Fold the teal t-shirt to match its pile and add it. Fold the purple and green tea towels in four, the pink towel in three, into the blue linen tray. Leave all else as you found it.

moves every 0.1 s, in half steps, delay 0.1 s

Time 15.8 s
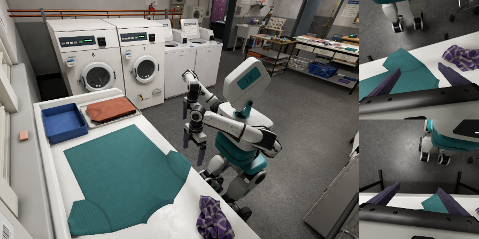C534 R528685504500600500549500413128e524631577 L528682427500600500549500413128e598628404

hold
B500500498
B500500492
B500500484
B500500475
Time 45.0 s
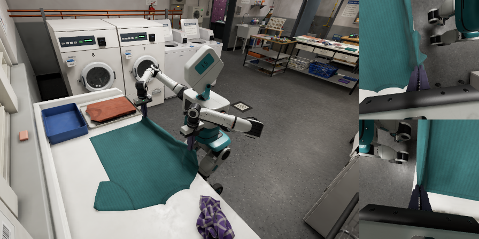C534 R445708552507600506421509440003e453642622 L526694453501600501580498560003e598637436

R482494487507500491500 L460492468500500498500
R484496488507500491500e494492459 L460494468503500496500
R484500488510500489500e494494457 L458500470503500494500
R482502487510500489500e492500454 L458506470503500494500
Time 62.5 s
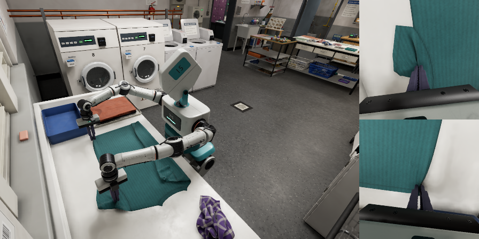C534 R365721494500600499420499440007e409652556 L436721385500600500580500560002e503658416

R504492503500500502500 L507482505
R507480505 L511466508497500504500
R511468510497500504500 L516454512495500505500
R512464512497500506500 L520450513495500505500
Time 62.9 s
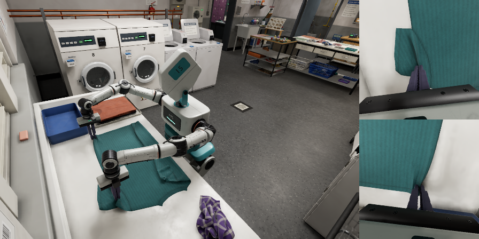C534 R366719495499600499420499440007e409650558 L437718386498600499580502560002e508654414

R514464512495500507500 L522450515497500508500
R516466512493500509500 L522454517495500507500
R520466513493500509500 L524456519495500507500
R522470515493500509500 L528460520495500505500
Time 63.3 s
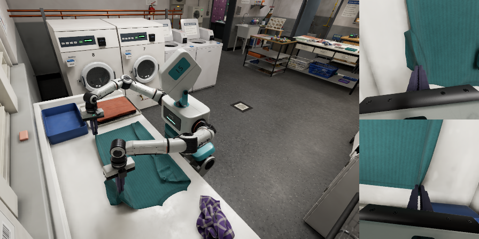C534 R370710498492600494421490440007e410645567 L442706390492600494579510560002e519646411

R524476517493500507500 L531466521495500507500
R526478520493500509500 L535470525495500507500
R528478520493500509500 L537472527495500507500
R529482522493500509500 L540474530495500507500e557478498
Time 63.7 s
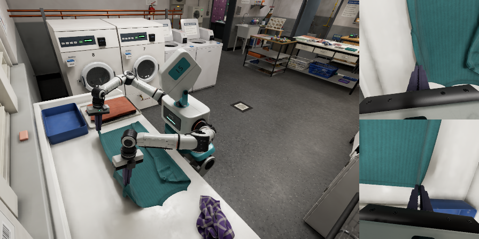C534 R375705502485598489422481441007e412641578 L449698395486599490578517560002e531640409

R529486522495500509500e515490549 L540478532495500507500
R529490522493500509500e515492549 L542486532495500507500
R531494523493500509500 L542494530495500507500
R529502524492500511500 L540504530495500507500
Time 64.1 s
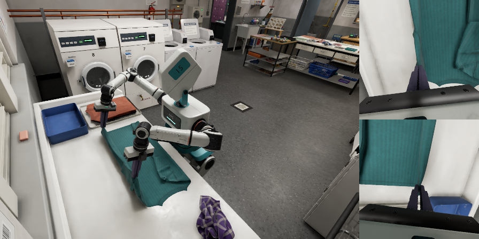C534 R382702507478596483423472442007e415640589 L458694401480597485577525558002e545637408

R529508524492500511500 L540510532495500507500
R531512524492500511500 L542518530493500509500
R531516523490500511500 L540522530493500509500
R529518520490500511500 L538526530495500507500
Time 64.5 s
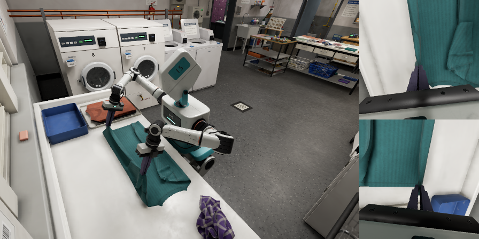C534 R388704512469592477426462444007e418643600 L467697408473594480575533557002e557639406

R526520520492500511500e504538541 L535528527495500507500
R522522517492500511500e503540535 L533532523495500507500
R520524515492500511500 L533536523495500507500
R518528515492500511500 L529542522495500507500
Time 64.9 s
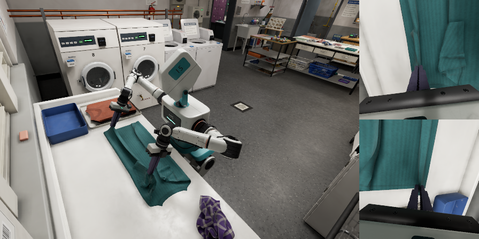C534 R394708516461587471430451447007e419650610 L475703414468591476573540555002e566644405

R516530512493500509500 L526544520493500507500e527518498
R515532510493500509500 L522548515493500507500e521520497
R513534510493500509500e503544523 L516546514495500507500e516532490
R509528507495500509500 L513540510497500506500e507534491
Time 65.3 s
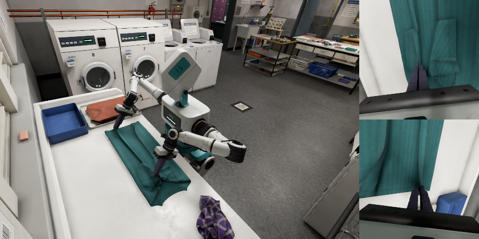C534 R397715518454582466434443450007e421657615 L480713418462588471570548553002e572649404

R505522505495500505500 L507528505497500504500e507526493
R504510503497500504500 L504514503
hold
hold
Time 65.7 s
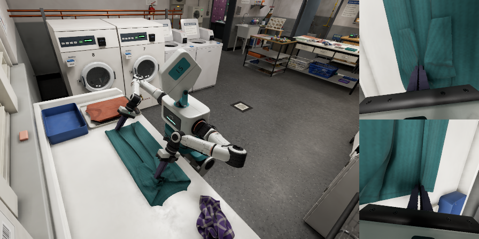C534 R398719519451579464437439452007e421663618 L481718419460587470569550552002e574654403

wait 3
R500502500500500500519 L500500500500500500524
hold
R500500500
hold
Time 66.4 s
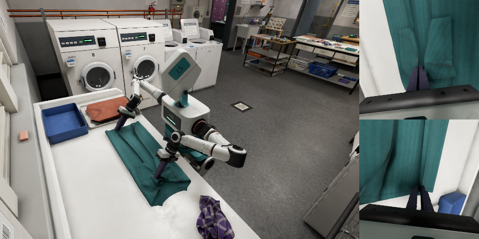C534 R398719519451579464437439452010e421663618 L481718419460587470569550552003e574654403

hold
hold
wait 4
R503504505505500495503 L504494503502500498500
R507496507508500489504 L507484505505500495503
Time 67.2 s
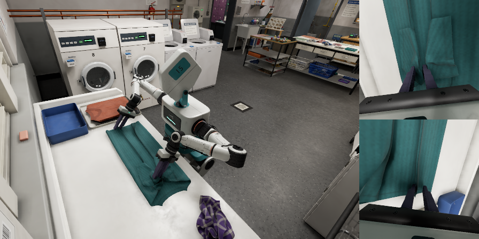C534 R398718519451579463437439452025e421663618 L481718419460587470569550552026e574654403

R511486510512500484500 L509474505508500489500
R513474510515500482505 L509468507508500485505
R513468510515500480500 L507466507510500485500
R513468510515500478500 L503464506512500486507
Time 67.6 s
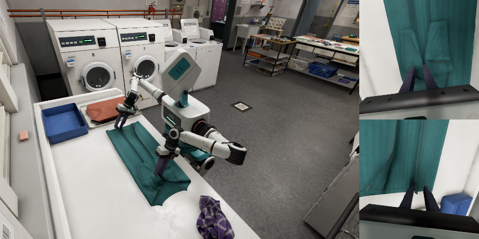C534 R401714521461587471430451447031e421659616 L483712421468591475573541555031e573651404

R511468508515500480500 L499464504512500484500
R511468508515500480504 L495466505512500484500
R511466508515500480500 L493466507512500484500
R509464507515500480500 L493466507512500484504
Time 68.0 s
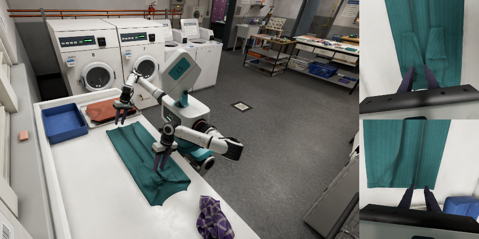C534 R403707523473594480425467443035e419652611 L483705422477596483576528558033e568646405

R509464507515500480500e498464469 L491466507510500483500
R509466507515500480504 L489466507510500483500
R507464507515500480500 L487466508512500484500
R507464505515500482500 L485468508512500486503e458474512
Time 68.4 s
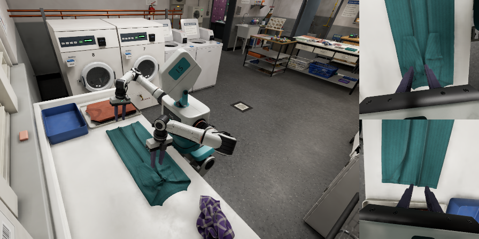C534 R405698525490599492421488440039e419645605 L481697423492599493579511560037e559639406

R506470503512500486500 L485474506510500489500e466478513
R504478503510500489500 L490482503505500491500
R502488502 L494492501503500494500
hold
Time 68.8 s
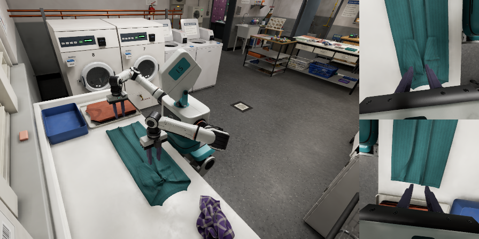C534 R406692525501600501420501440039e418641598 L478692425500600500580500560040e551635409

R502500500500500500500 L500500500
hold
B498500500
B490500500
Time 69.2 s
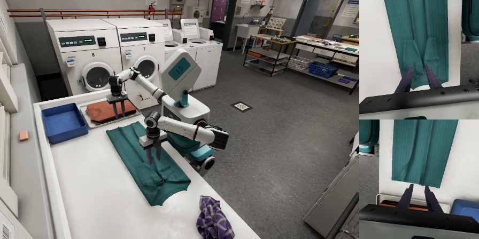C534 R407692526501600501420501440039e418640598 L478692425500600500580500560040e551635409

B478500500
R502498502 B468500500
B469500500
B482500500
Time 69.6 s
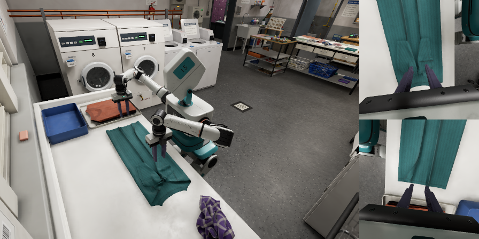C534 R415692532501600501420501440039e425640602 L486691431500600500580500560040e557635414

B496500496
B501500485
B500500471
B498500458
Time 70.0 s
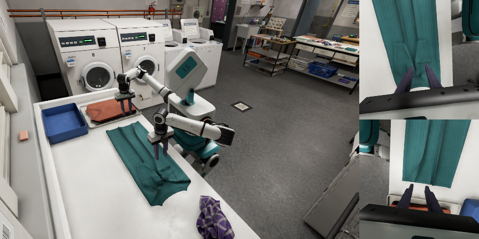C534 R417693535501600501419501441039e430640607 L486692433500600500581500559040e559635416

R500500502 L498498502 B497500447
R500500502 B496500437
L500500502 B495500431
R502500502 B495500427
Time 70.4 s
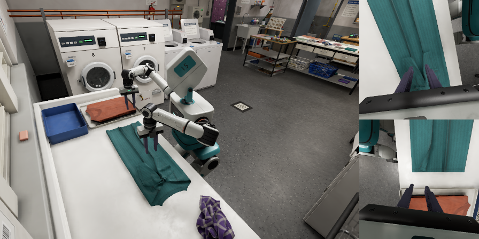C534 R420692558501600501410501457039e443641624 L469691445500600500590500543040e541635415

B496501426
B496501428
B496500432
B496500439
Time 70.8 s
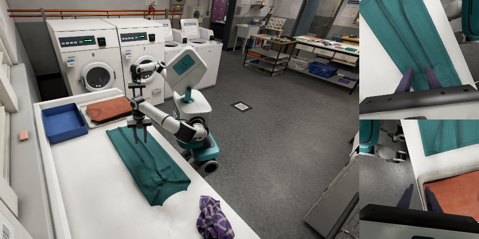C534 R429692584501600500403501478039e466641643 L453692463500600500597500522040e515635418

B497500448
B498500459
R498500498 B498500472
B499500486
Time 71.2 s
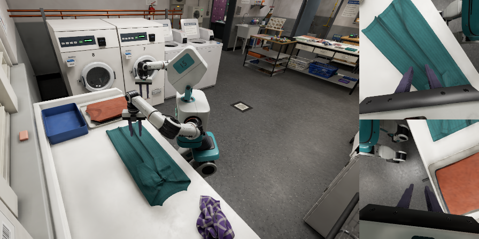C534 R437692599501600500400501491039e485641654 L444691475500600499600500509040e497635424

L501500496
R498500498
hold
hold
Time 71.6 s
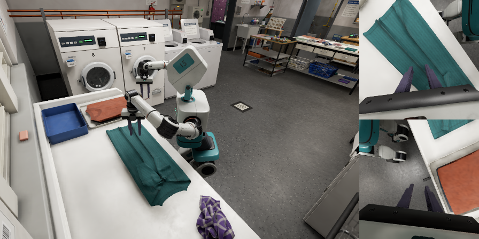C534 R439692601501600500400501494039e488641655 L443692477500600500600500506040e495635424

hold
R499500496500504500500 L494500501500492500500
R495500489500506500500 L488500502500484500500
R493500481500510500500 L481502503500476500500
R493500477500514500500 L477502505500470500500
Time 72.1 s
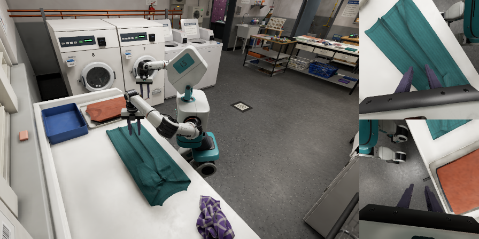C534 R439692601501600500400501495039e487640654 L442691478500600500599500510040e494635425

R491500475500514500500 L475500507500468500500
R491502475500514500500 L475500507500468500500
R491502475500516502500 L473502508500466500500
R492502473500516502500 L472502510500466502500
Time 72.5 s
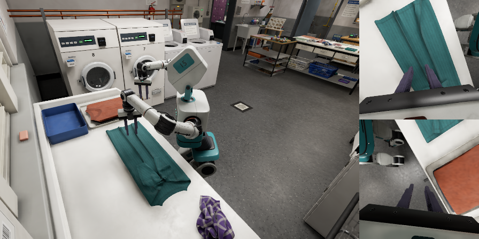C534 R437693595501600500400501506039e484638651 L437692479500600500594500535040e491633429

R494502473500514500500 L472502512500468502500e489486523
R494500473500514500500 L472502512500468500497
R492502473500514500500 L474502513500466500500
R492502471498514500500 L474502513500466502500
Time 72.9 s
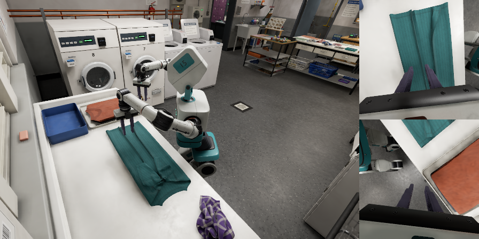C534 R435693589501600501402501518039e482635646 L430692481500600500582500557040e488631434

R494502471498514502500 L472502514500468502500
R494502471500514502500 L471502516500468500500
R494502469500514500500e492484473 L471504516500466500500
R494502469500516500500 L471504516500466500500
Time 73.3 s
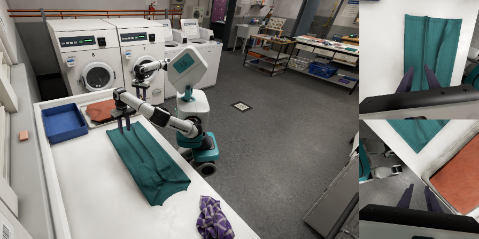C534 R434693583500600500404500528039e479633642 L424692485500600500565500576037e484630439

R494502471500516502500 L471504518500468502500
R494504471500514500500 L471504520500468502500
R494504469500514500500 L471504520500468500500
R495504467500514500500 L471506520502466500500
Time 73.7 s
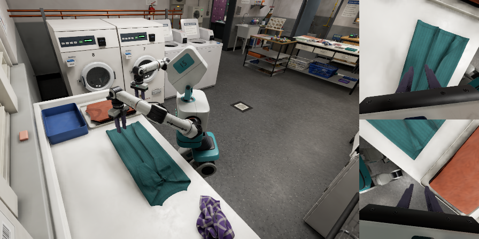C534 R432694576501600500408500539039e477631636 L418693488500600499543500590037e480630446

R495504467498514500500 L471506520500466502500e485498532
R494504469498514502500 L471506520500468502500e485496536
R494506469500514502500 L473506522500468500500
R495506467500514500497 L473506520500466500500
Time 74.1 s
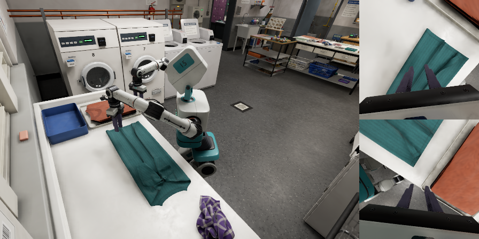C534 R431695569500600500413500549039e474629631 L412695493500600500520500598037e476630454

R495506467500516500500 L471506522500466502500
R496504467500516500500 L470506524500468502500
R496506467500514500500 L470508524500468500500
R495510467500514502500 L470510524500468500500e476526531
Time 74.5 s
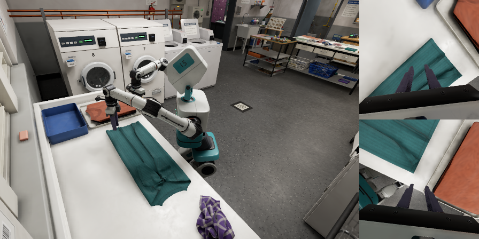C534 R430696562500600500419500559039e472628624 L406696498500600500494500600037e471632462

R495516465500516502500 L470516526500466502500e476528531
R497520463500518500500 L470522528500466502500
R497526463498516500500 L469526532500468500500
R495530463498516500500e490500468 L469530534500468500500
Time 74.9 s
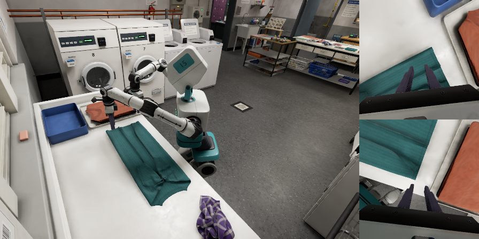C534 R429699554500600501427500568036e469628617 L399699503500600500469500595037e466638470

R497532463500516500500 L467534534500466502500
R497532463500516500500 L467534532500468502500
R498528469500514502500 L474528527500474502500
R499520478500510502500 L483520522500482500500
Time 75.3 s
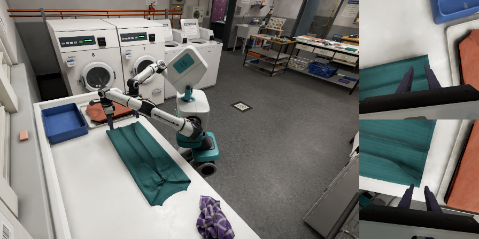C534 R429706546501600500436500577036e467628610 L392706511500600500446500584037e461647482

R500510488 L490508511500490500500
hold
hold
hold
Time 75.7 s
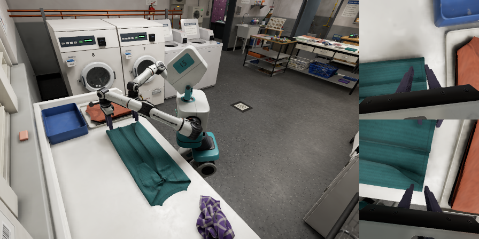C534 R428709543500600500439500579036e466629607 L390709514500600500439500579037e459652488

hold
R500506500 L500508500
R500516500 L500516502
R498526500 L499526504
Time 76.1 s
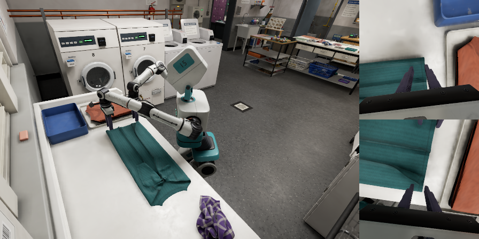C534 R428709543500600500439500579036e466629607 L390709514500600500439500579037e459652487

R498532500 L501532504
R500534500498500500500 L502536502
R500534500 L500534502502500502500
R498528500 L499528504
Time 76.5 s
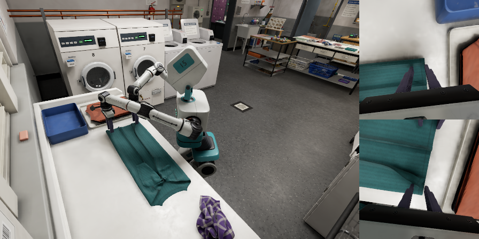C534 R428717543500600499439500579036e464631607 L390717514500600500439500579037e459652485

R500520500 L500518502
R500510500 L502510500500500500497
hold
hold
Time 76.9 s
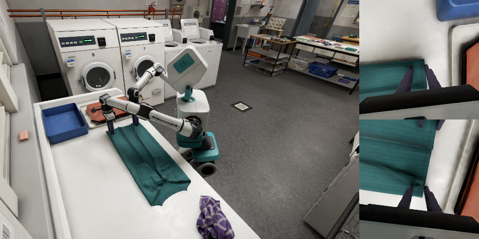C534 R428720543500600499439500579036e463633607 L390720515499600500439499579037e459653482

L500502500500502500508
hold
hold
R500504500
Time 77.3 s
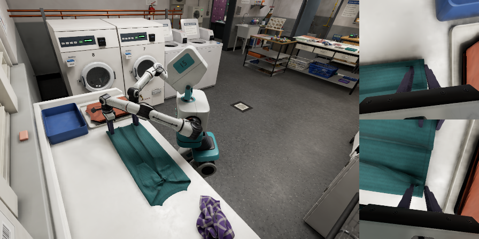C534 R428720543500600499439500579036e463633607 L390720515499600500440499580035e459652482

R500506500 L500504502
R500510500
L500504500
hold
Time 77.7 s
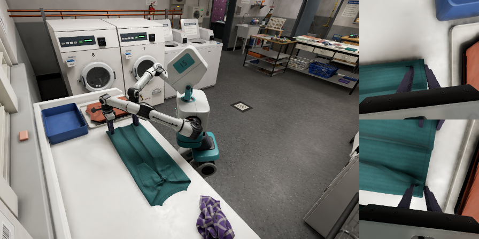C534 R428721543500600499439501579035e462633607 L390720515499600500440499580035e459653482

L500506500
R500506500
L500504500
R500508500502500498492 L500504500500500498492
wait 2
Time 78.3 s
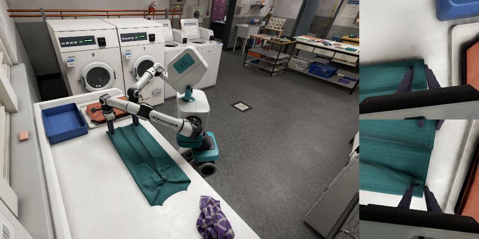C534 R428721543500600499439501579035e462633607 L390721515499600500440499580035e459653482

R500508500500500500500
R500508502 L498506500
hold
R500508502502500500492 L500506500500500500492
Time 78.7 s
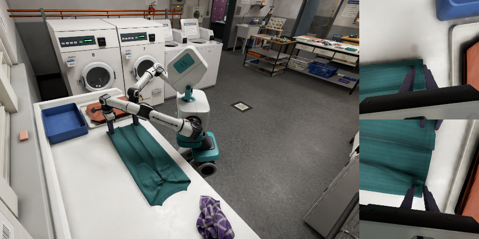C534 R428721543500600499439501579028e462633607 L390721515500600500440499580028e458653483

hold
hold
L498504500
R497508504502500498492 L498506500498500500493
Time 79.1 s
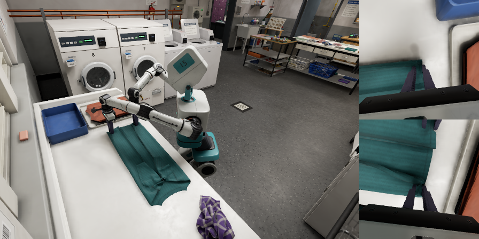C534 R428721543500600499439501579021e462633607 L390720515499600501440499580020e459653482

L500506500
hold
R500510502
R500510502502500500494 L500506500500500498494
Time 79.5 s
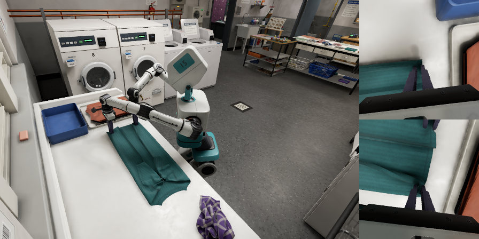C534 R428721543500600499439501579014e462633607 L390721515499600500440499580014e459653482

hold
R497508504
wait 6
R499510504
hold
hold
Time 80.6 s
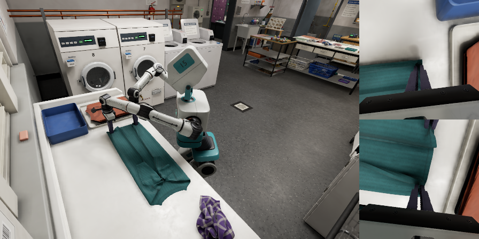C534 R428721543500600499439501579008e462633607 L390721515499600500440500580007e458653483

R499508504
hold
hold
hold
hold
hold
hold
R498510502
hold
R499508504
hold
hold
hold
hold
hold
R500510502
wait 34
R499508504 L498504500
R499498504e498492500 L498496500e500490498
R500484502e498476498 L500480502e500474498
R498468500e498464498 L500464500e500460498
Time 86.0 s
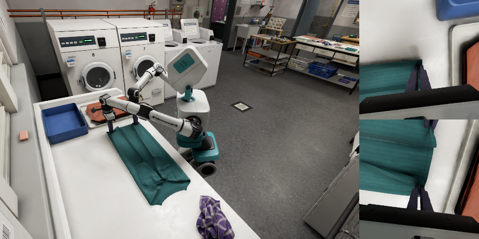C534 R428720543500600499439501579007e462633607 L390720515500600500440500580007e458652483

R500454500500500500495e500456500 L500452500500500500495e500456500
R500442500e504450503 L498444500e502452502
R500448500e502452500 L500450500e502454500
R498454500e502456500 L500454500e500456500
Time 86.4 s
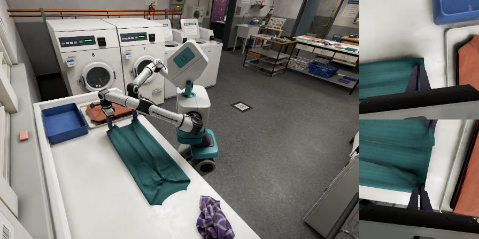C534 R428710543500600499439501579006e462623607 L390710515500600500440500580002e458643483

R500460500e500458500 L500458500e500458500
R500460500e500458500 L500458502e500458500
R500460500e500458500 L500460502e500458500
R500458500e500458500 L500460500e500456500
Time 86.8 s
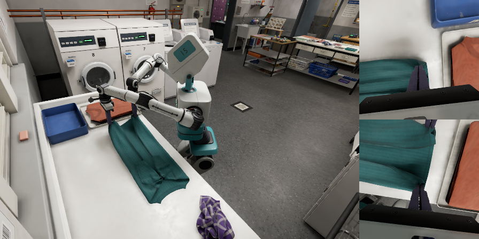C534 R428702543500600499439501579003e462614607 L390701515500600500440500580002e459633483

R500458500e500458500 L500458500e500456498
R500456500e500456500 L500456500e500456498
R500456502e500456500 L500458500e500456498
R500460502e500458500 L500460500e500456498
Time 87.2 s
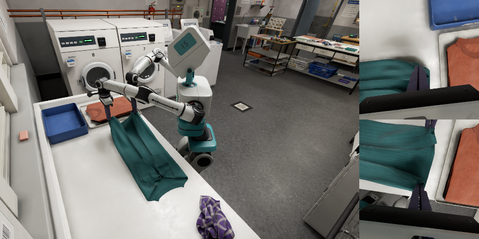C534 R428691543500600499439501579003e462604607 L390691515500600500440500580002e458624483

R500470500e498462500 L500468500e498460498
R500482500e498474498 L498480500e498472498
hold
R500498500 L500500500
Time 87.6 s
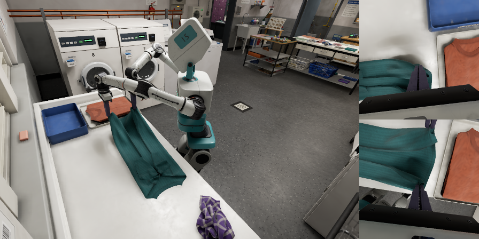C534 R428685543500600500439501579003e462596607 L390684515500600500440500580002e458616483

hold
hold
hold
hold
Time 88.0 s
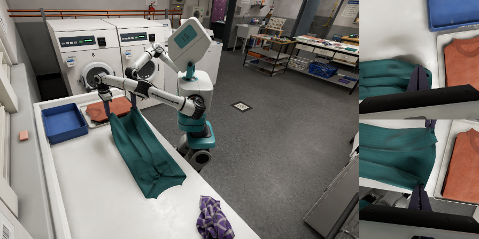C534 R428684543500600499439501579003e462596607 L390684515500600500440500580002e458616483

hold
R500488500500500502500 L500488500500500502500
R502474500497500504500 L498474498497498504500
R506456503495500505500 L497458495495498505500e508484501
R505446505495500507500 L497448495493500507500e510482499
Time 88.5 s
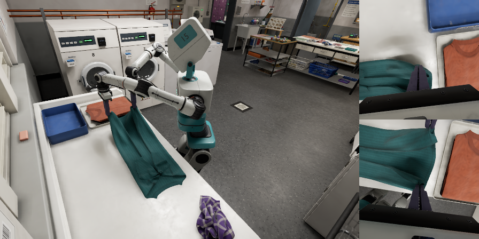C534 R428682543499600499439500579003e463595608 L390681514498600499439499579002e459614483

R503442505495502507500 L497442495493500509500
R504442503495502507500 L497442495495500507500
R504442501495500507500 L499444496495500507500
R506444501495500507500 L499444496493500507500
